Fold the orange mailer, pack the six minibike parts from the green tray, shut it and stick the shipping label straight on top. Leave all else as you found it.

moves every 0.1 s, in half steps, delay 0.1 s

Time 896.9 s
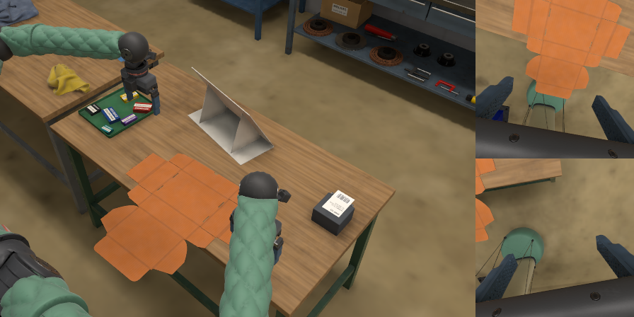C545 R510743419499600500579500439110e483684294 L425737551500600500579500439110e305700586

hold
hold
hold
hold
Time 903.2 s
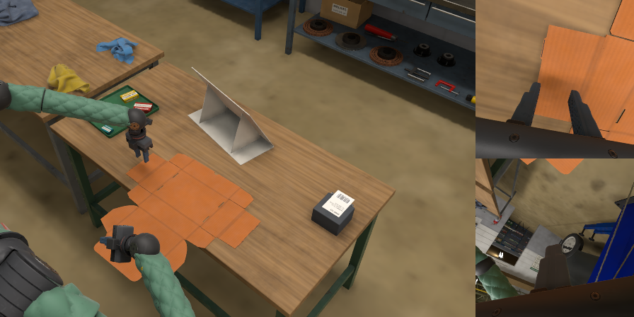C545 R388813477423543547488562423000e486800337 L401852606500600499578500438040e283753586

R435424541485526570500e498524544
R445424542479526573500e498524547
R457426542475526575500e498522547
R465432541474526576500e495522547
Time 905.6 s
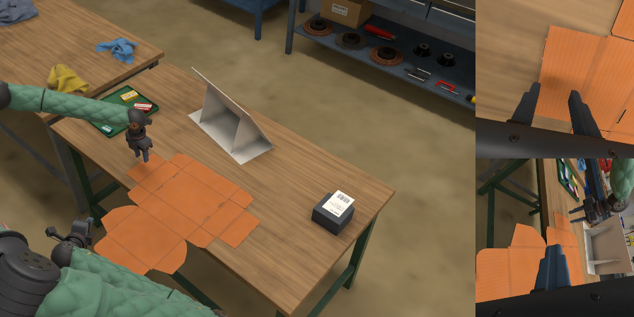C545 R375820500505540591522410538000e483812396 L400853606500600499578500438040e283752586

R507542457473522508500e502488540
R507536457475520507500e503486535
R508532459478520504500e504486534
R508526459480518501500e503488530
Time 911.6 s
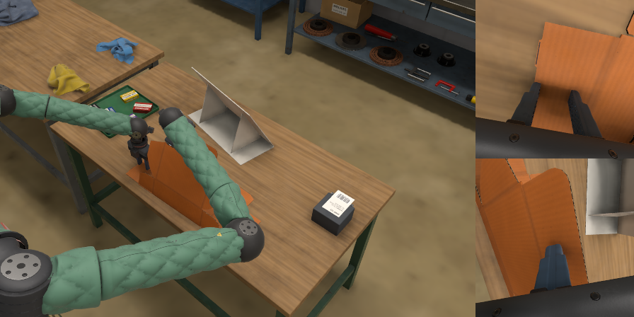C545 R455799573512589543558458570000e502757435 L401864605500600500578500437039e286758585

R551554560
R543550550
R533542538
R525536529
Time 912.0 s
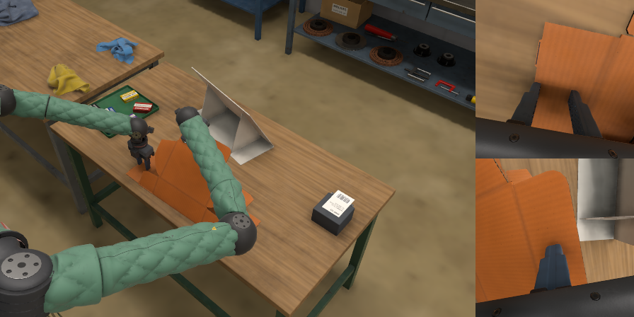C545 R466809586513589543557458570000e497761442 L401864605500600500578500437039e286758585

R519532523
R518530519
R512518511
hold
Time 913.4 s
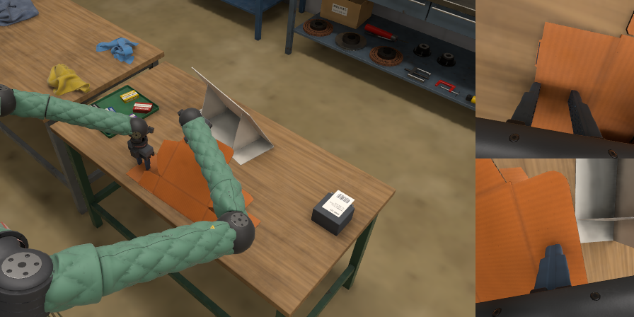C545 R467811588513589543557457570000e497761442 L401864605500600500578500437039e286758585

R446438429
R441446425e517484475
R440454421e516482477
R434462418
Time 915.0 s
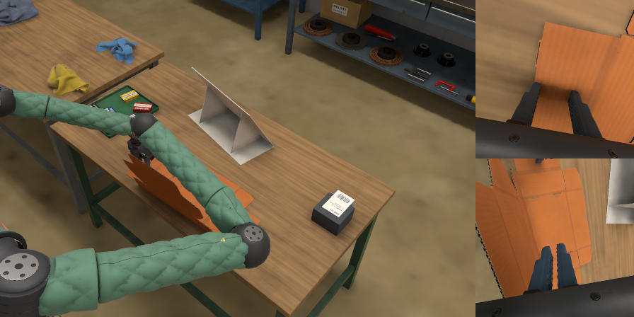C545 R436788546511592537558464573008e505754428 L401864605500600500578500437039e287758585

R557574544486502506506 L507460490501502499513
R551570542485500505500 L528450469500502500500e524488503
R553568540486500503507 L548458444499500501527e552492502
R554568541487500505500 L567478426500500503500e576506496
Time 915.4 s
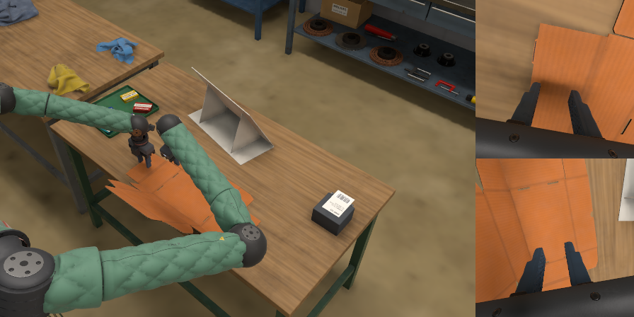C545 R449805557507597525561476576028e503759432 L402860605500600500577500436040e286755585

R559572543487502505507 L574490424500500503519e586516492
R559574545485502505500 L579498423499500504500e593522487
R556574546485502505506 L576498426499500504514e593522484
R555574547487500505500 L577498421e595522481
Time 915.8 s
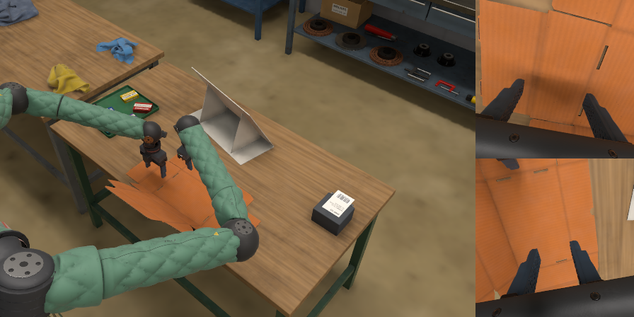C545 R460820567503599515562486577042e498763439 L416856590498600500577501436082e300756585

R554570544487500505507 L573496426499500501513e590520479
R554572544486502503500 L572496425499500501500e590520476
R552570544486502503505 L561502436499500501500e582522475
R549578542489500503500 L540520456499500501500
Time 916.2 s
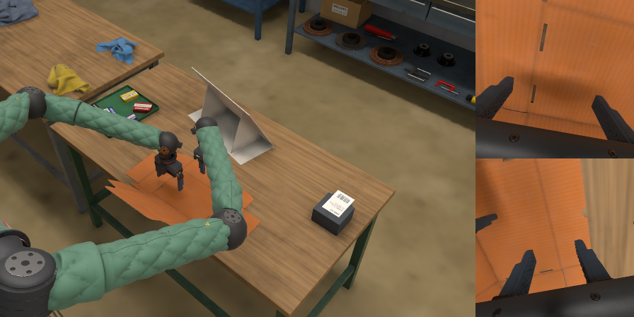C545 R473839578498600502563500578055e489767451 L434856573496600498577502437109e316758581

R541580535490500502500 L519534479
R525576520494502500500 L505526491
R506560505
R500534497501500499500
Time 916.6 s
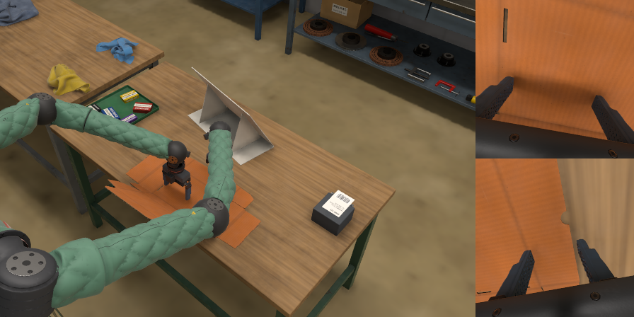C545 R482856586495600494563508577060e476772464 L440861567495600498577502436109e324762578

hold
hold
hold
hold
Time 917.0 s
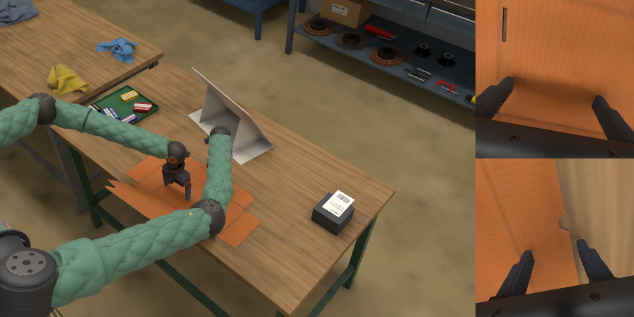C545 R482860586496600495563507577060e475774465 L440861567495600498577502436109e323762578

R500498497
R500502497 L501502499
R497508497e470502530 L501508499
R496512499 L501512499
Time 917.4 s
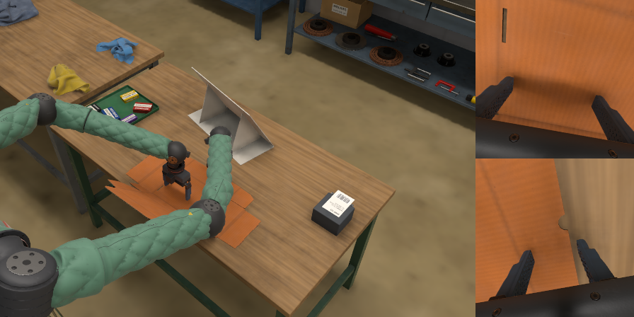C545 R482861586496600495563507577060e475774465 L440862567495600498577502437109e324763578

R499512499 L500512500
R498508496500498500500 L499512499500498503500
R494502492 L499518499500498503500
R494500489 L499520499
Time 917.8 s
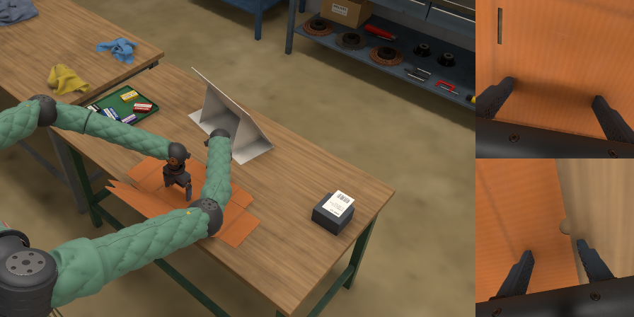C545 R482864586496600494563507577060e473774466 L441863567496600497577501437108e324764578

R492500488 L497520500
R495498490
hold
hold
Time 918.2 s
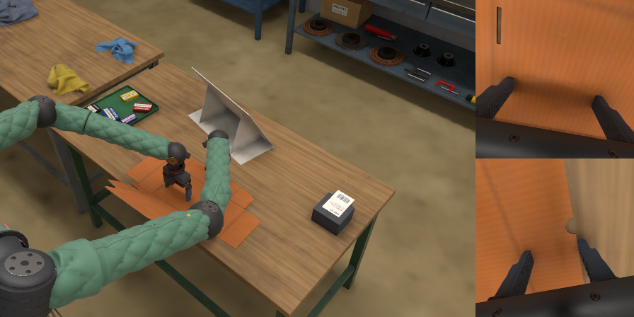C545 R481864584496600495562506578062e474775464 L441863567497600496577500437108e324765578

R495490493
R495480490
R492468488
R489460485
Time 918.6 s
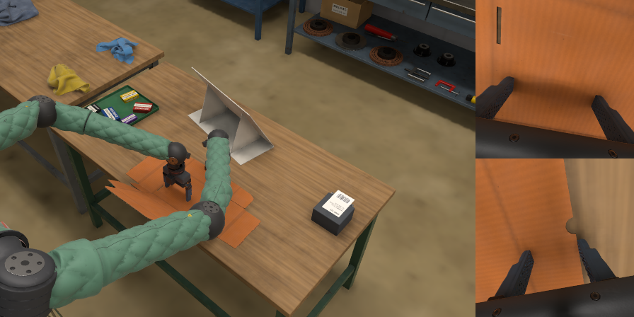C545 R481862584496600495563506578062e475775464 L441863567497600496577500437108e324765578

R485452481
R480450474
R477454471e515486489
R477462468
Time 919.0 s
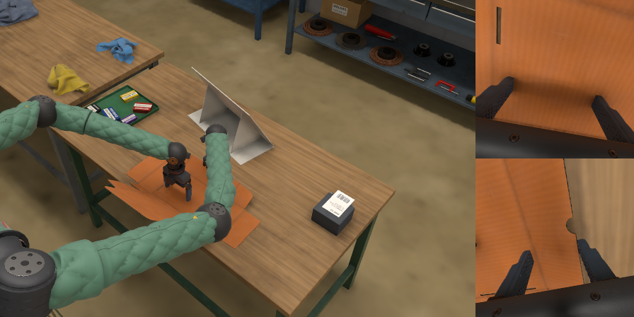C545 R479853582497600496563505578062e480772459 L441863567496600496577500436108e324765578

R488474481
R495488493
hold
hold
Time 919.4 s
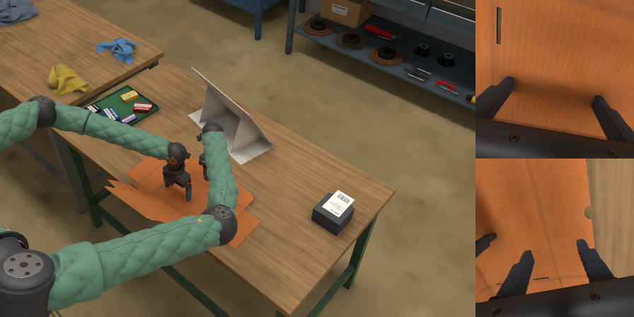C545 R476849578496600495563507578060e484770456 L441863567497600496577500436108e324765578

hold
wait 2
R501496499
hold
hold
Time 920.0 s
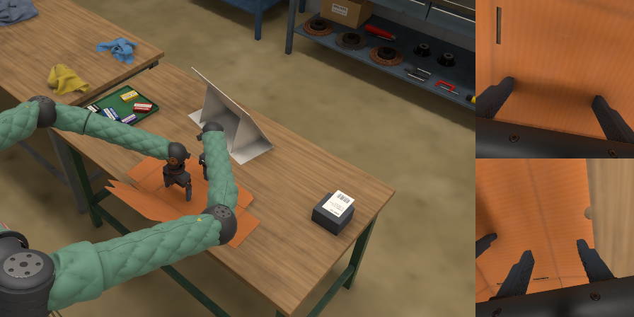C545 R476848578496600494563507578060e484770456 L441863567497600496577500436108e324765578

hold
R513490506493502505503
R526486516488502510508
R536502520484500515500
R539528517481500515500
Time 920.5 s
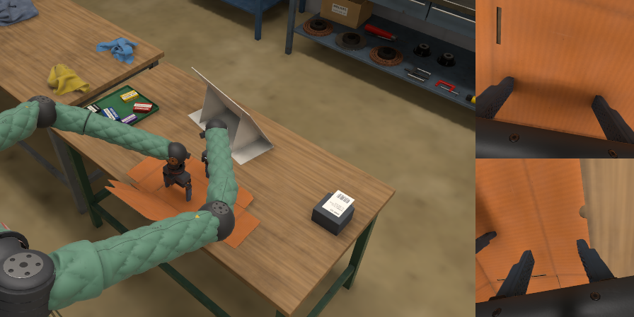C545 R479847580492599490563513577061e481769460 L441863567497600496577500436108e324765578

R533536508482500514500
R521530500486500509500
R514524494489500509500
R511520491490500508500
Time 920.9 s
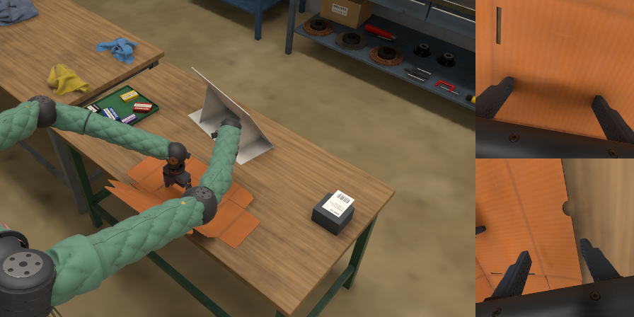C545 R485854583482596478561529574068e468769474 L441863567496600496577500436108e324765578

R508514488493500505500
R501506487496498502500
hold
R495494490500500500500
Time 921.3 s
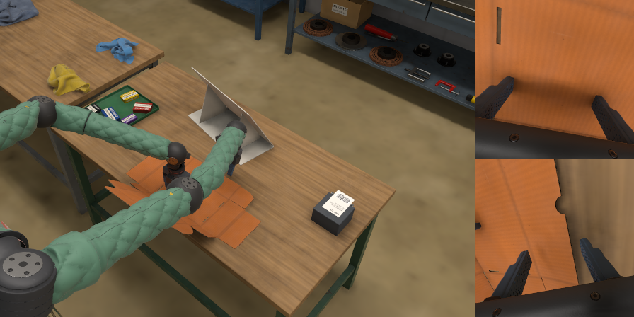C545 R488857582478593472559536573068e458768482 L441863567497600496577500436108e324765578

hold
R495494490
R497496489500500500460 L497518500
R497498489500500500460 L496496502
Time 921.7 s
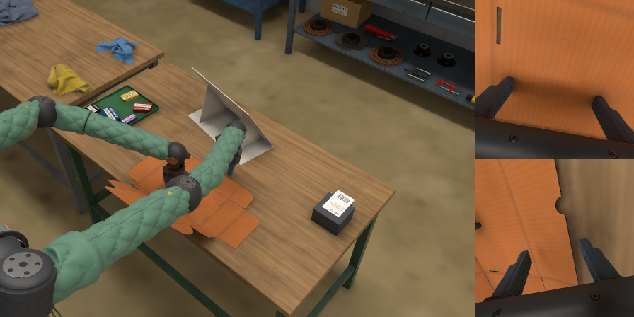C545 R487857582477593472559536573068e457768483 L441863567497600496577500436108e324765578

R495500487500500500460 L494470503e513486501
R492496485500500500460 L480460517e495476509
R491490483501500499460 L461464534501500499500
R491488481501500499472 L439484552498500496500
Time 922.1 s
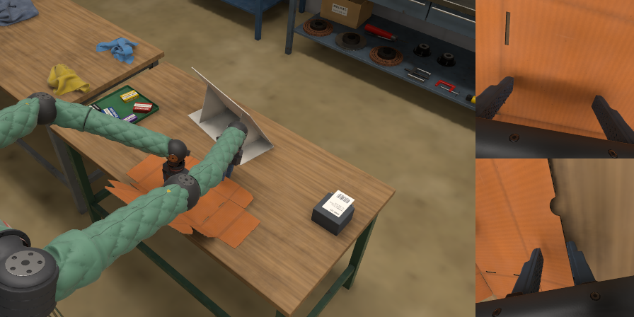C545 R488859583477593472559537572028e455768484 L439859569495600497578502437109e322761579

L428494567
R491492483 L421500574497498497500e437502510
L421502574496498496500e435500509
L416500562501500493500e427496509
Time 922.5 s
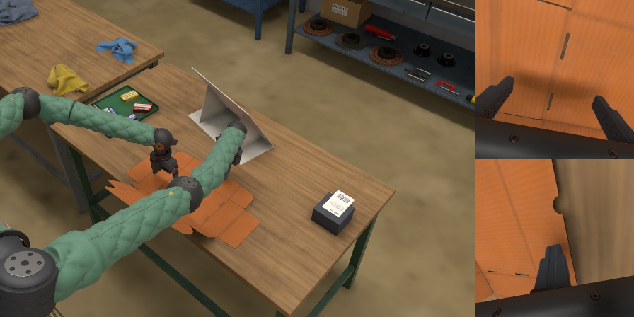C545 R488858583478593472559536572000e457768483 L427858580497600496578499437109e306759583

L409498547507500490500
R494492483 L407494518512500487500
L402492497519500485500
L403490485523500483500
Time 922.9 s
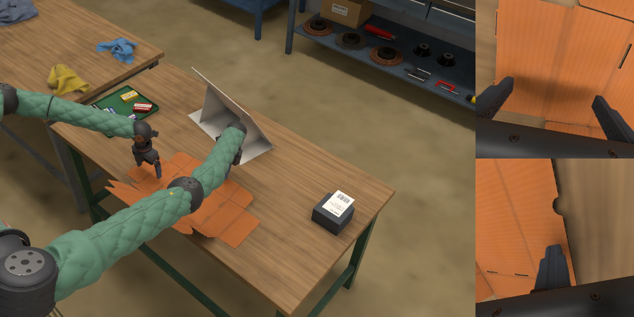C545 R488859583478593472559536572000e458769482 L409858593504600498578496437109e285757585

L407492483523500483500e399492489
R494494486 L414506478523500483500e407502483
L423518468525500482500e414512478
L451528456523500481500e444528479
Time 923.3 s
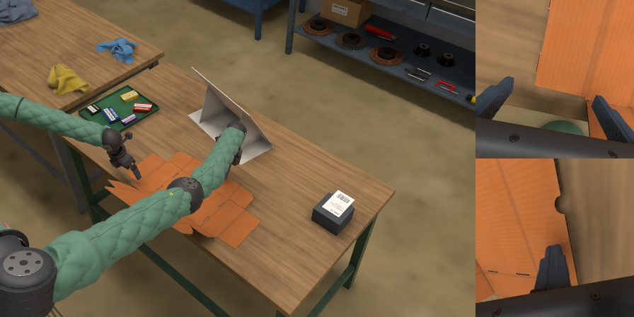C545 R487858582478593472559536572000e458769482 L387857590518597516577497436109e260754583

L479534449522500482500e474540481
L515522451e514536494
L544500464501500499500e550520508
L555478496488500508500
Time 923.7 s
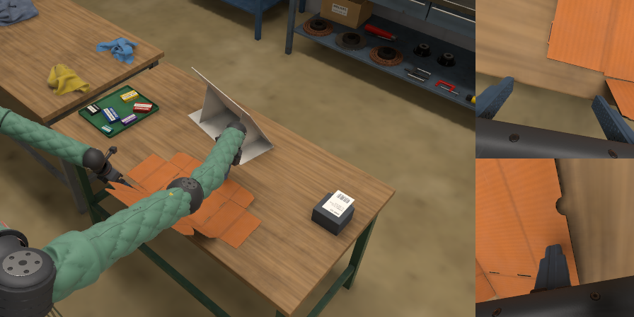C545 R487858582478593472559536572000e458769482 L381864580529591529577496436109e252760579

L551468525477500517500
L550460532471500523500
L556458519470500521500
L569462493475500521500
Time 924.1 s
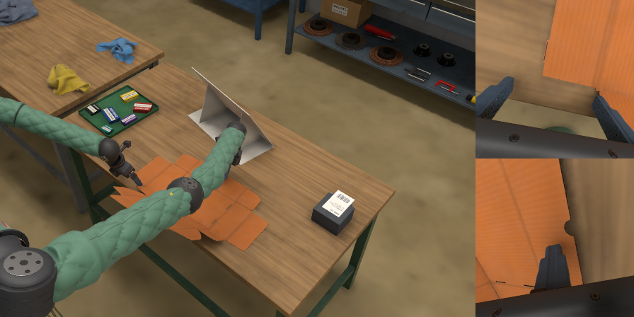C545 R487859582478593472559536572000e458769482 L392858584519597516577495437109e264757583

L576468470483500522500e619498511
L572486444488500522500e621506504
L561502431491500519500e609518496
L538518429494500516500e586526492
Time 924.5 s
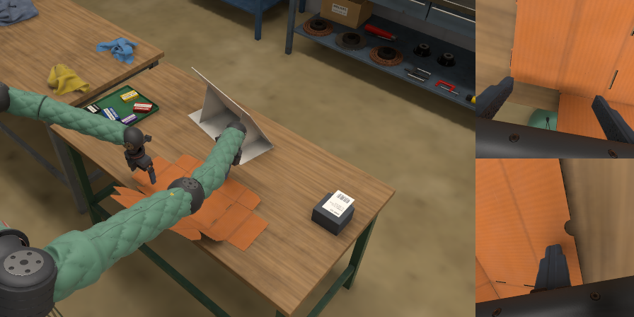C545 R487858582478593472559536572000e459769482 L407853579504600502578498437109e285755585

L517520445496500510500
L505510477496500504500
L502494504493500502500
L502476540486498503500
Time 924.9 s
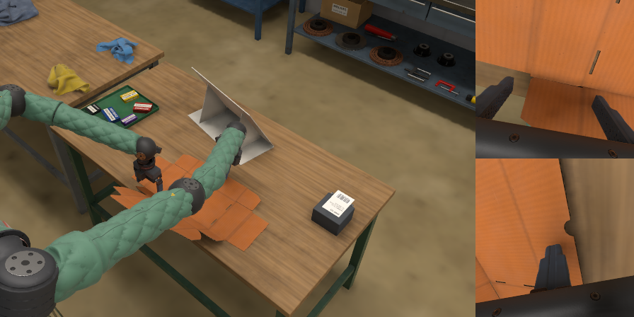C545 R487858582478593472559536572000e459769481 L412857568496600498578502437109e296758584

L506462565478498507500
L506456579473498508500
L508452586472498507500
L514456591479498505500e548494498
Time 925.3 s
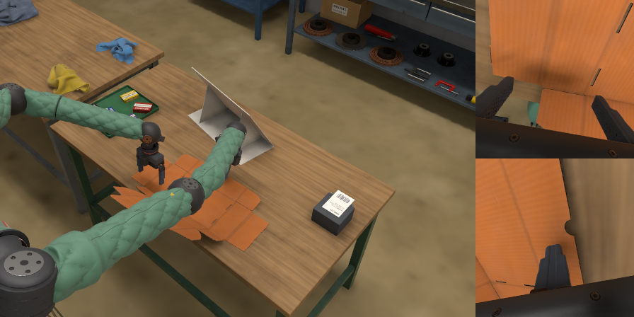C545 R487858582478593472559536572000e459769481 L413852578493599486578497438109e297756585

L524466592489500501500e556496495
L537476590501500493500e561500493
L541488592509500490500e560506490
L545496590515500487500e565508489
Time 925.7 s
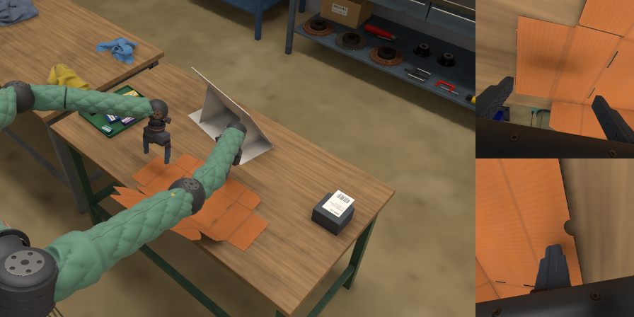C545 R488858582478593472559536572000e459769481 L418844601492596474579490439109e304754585

L547498591515500487500e566510484
L540508577515500489500e566516481
L533526562514498491500e567528480
L521556536510500492500e563542476
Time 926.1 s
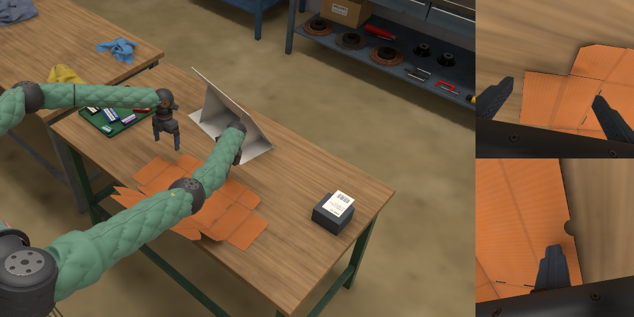C545 R487858582478593472559536572000e459769481 L427844618500598481578488439109e313754583

L505580513506500497500e555554472
L484578494
L464556486
L445526466503500500500
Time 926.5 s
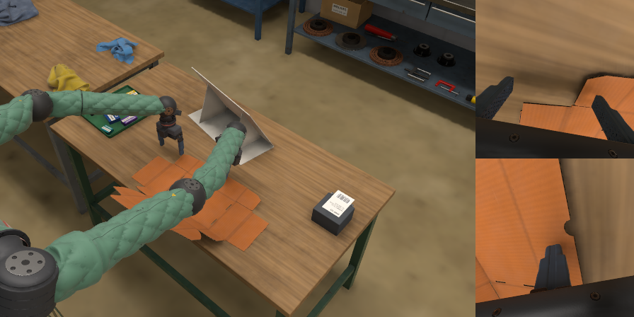C545 R487859582478593472559536572000e459769481 L429859624503599485578488438109e317761580

L435504444503500503500
L447496422505500507500e458498508
L476494408506500508500e489496503
L517492407506500508500e528502496
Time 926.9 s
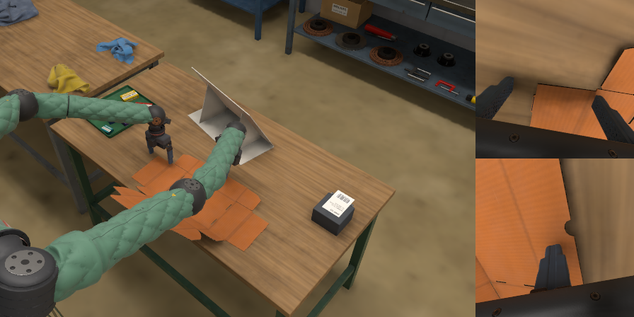C545 R487858582478593472559536572000e460769481 L417862614502599488578491438109e303761583

L547492416506502508500e566506490
L574492443506502508500
L585492469505500507500
L577492489503500506500
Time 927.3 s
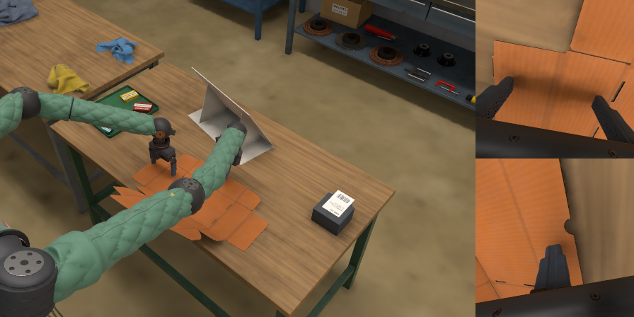C545 R488858582477593472559536572000e459769481 L423861599496600493578498437109e310760582

L558492504502500504492
L522488509500500500500
L489478509500500494467
L457460512497500489500
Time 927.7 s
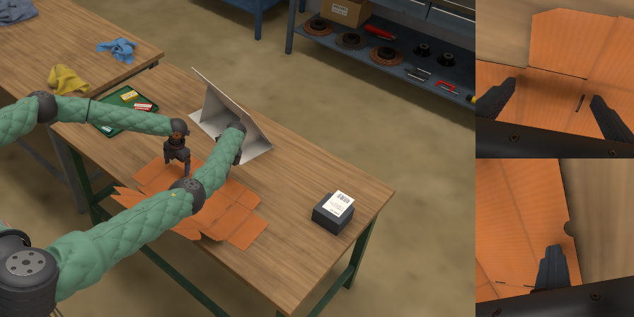C545 R487859582478593472559536572000e459769481 L437861598493600494578502437103e323761579

L434444519492500485469e424486520
L419438526489498482500e402482522
L416444527491498481475e400492515
L408464530491498481500e394502506
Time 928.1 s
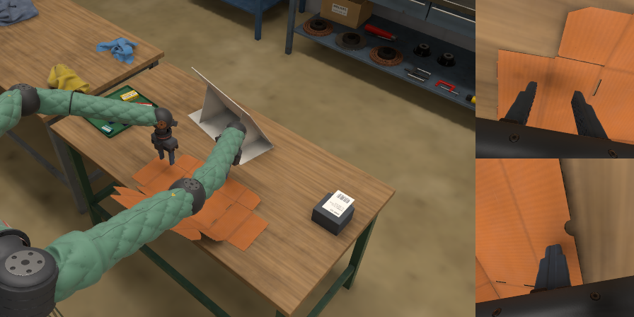C545 R487858582478593472559536572000e459769481 L425851602503599490578491438049e304756584

L404482531491500481481e398510499
L398498534489500479500e398516493
L401506531488500481489e406520487
L409508531491498483500e423518487
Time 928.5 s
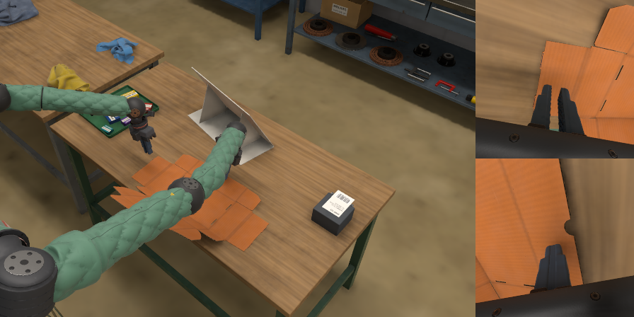C545 R487858582478593472559536572000e459769481 L406846609517597483576476439011e278755585

L430506523494500486500
L458500513497500492500
hold
L500496497
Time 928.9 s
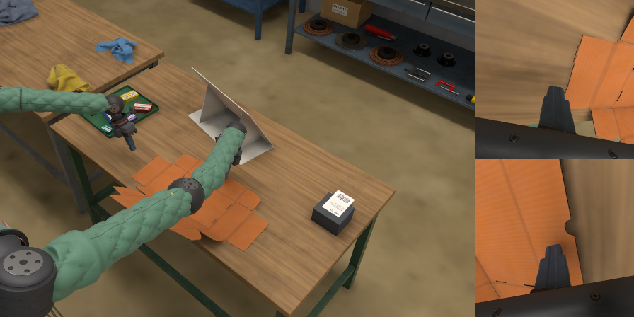C545 R487858582478593472559536572000e459769481 L390848615527594478573465441000e262757582

hold
hold
hold
hold
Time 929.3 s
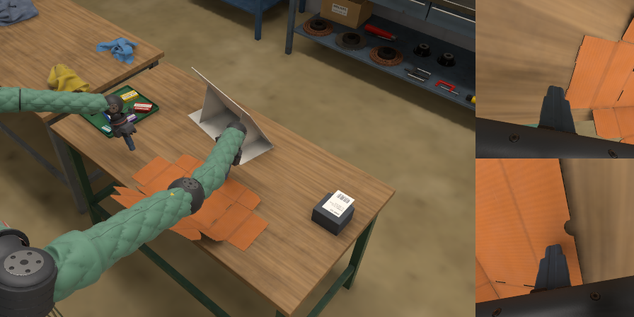C545 R487859582478593472559536572000e459769481 L390848615527594478573465441000e261757582

hold
R494494489 L498496496 B501500500
hold
R491494489 L497498497 B501499500
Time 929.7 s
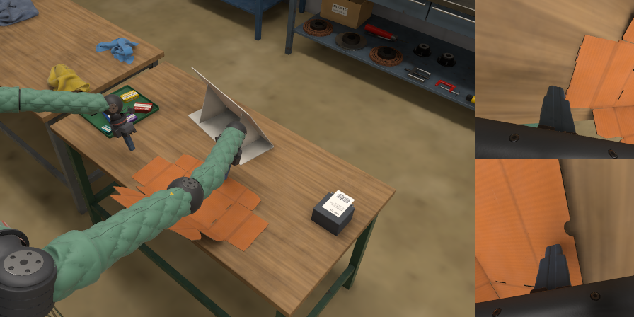C545 R487859583478593472559536573000e459769482 L389848615527594478573465441000e261757582

L497496497 B501498500
R491492486 L496496496 B502498500
hold
R491494489 L496496496 B502499500
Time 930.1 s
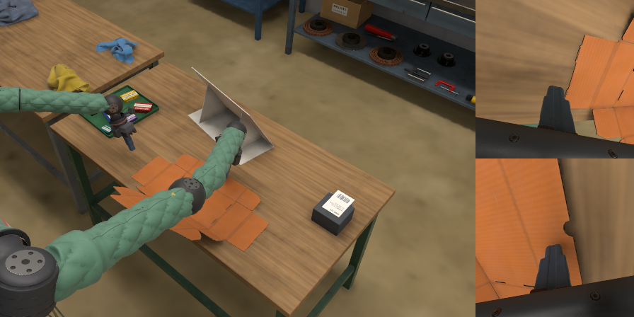C545 R488858582478593472559536572000e460769481 L390848615527594478573465441000e261756582

R488494489 L494496497
R490494488 L494496497 B502498500
R492494488 L494496495 B502498500
R491494489 L495496493 B503498500
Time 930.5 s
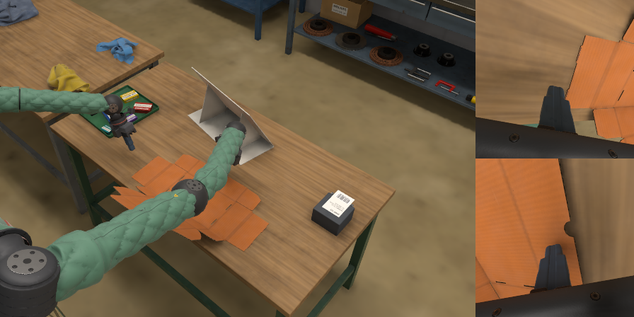C545 R487858582478593472559536572000e462770480 L389848615527594478573465441000e261756582

R490496491 L496496496 B503498499
R491496489 L494498497 B503498500
R488494492 L493498496 B502498500
R490494491 L491496495 B502498500
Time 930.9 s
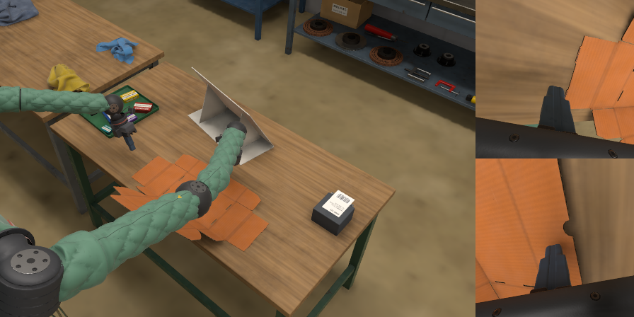C545 R488859582478593472559536572000e465770480 L390848615527594478573465441000e262756583

R490494491 L493494493 B503498500
R492494490 L493496496 B503497500
R491496492 L494498497 B503497500
R492496490 L493496496 B503498500
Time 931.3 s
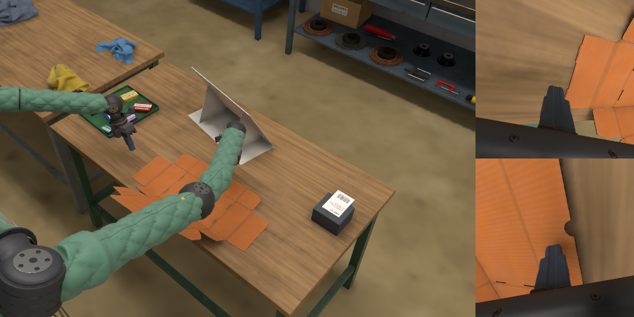C545 R487858582478593472559536572000e467771478 L390848615527594478573465441000e262756583

R490496493 L491496495 B503498500
R490494493 L491496495 B503498500
R490494493 L493496496 B503497500
R491496492 L493496496 B503497500
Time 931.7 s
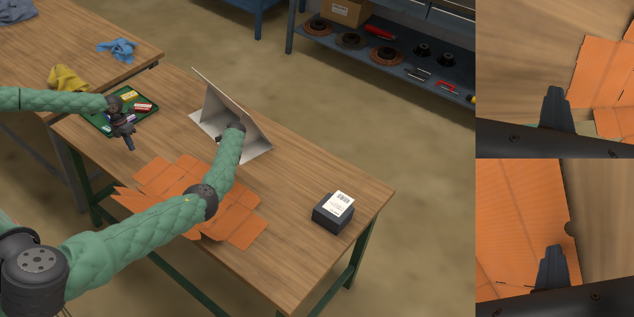C545 R487858582478593472559536572000e470772478 L389848615527594478573465441000e261756583

R491496492503500500500 L494496495 B503498500
R493496493 L494496495 B503498500
R493496493 L493496496 B503498500
R491496495 L493496496 B503498500
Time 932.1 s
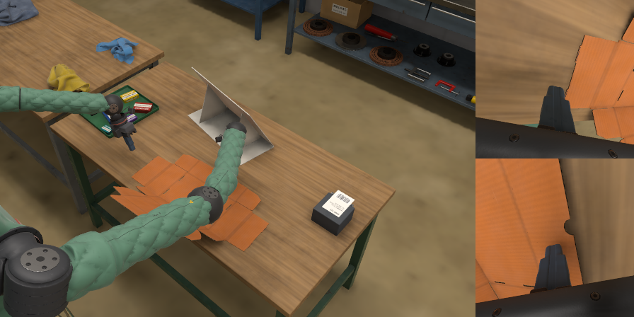C545 R488858582478594473559535573000e474772476 L390848615527594478573465441000e262756583

R493496493 L493496496 B503498500
R491496495 L494496495 B503498500
R493498493 L494496495 B502498500
R494496495 L496496496 B502498500
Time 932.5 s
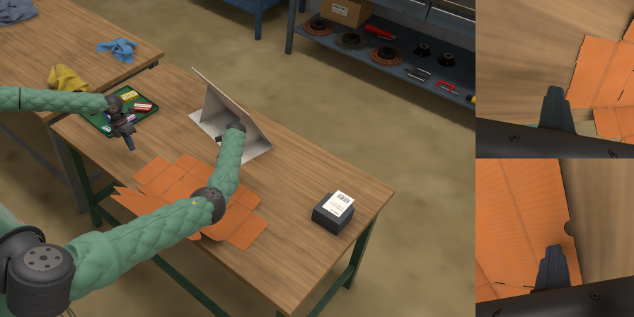C545 R487859582478594473559535573000e476773475 L390848615527594478573465441000e262756583

R494496495 L494496497 B502498500
R494496495 L494496497 B502498500
R494498495 L496496496 B502498500
R494496495 L496496496 B502499500
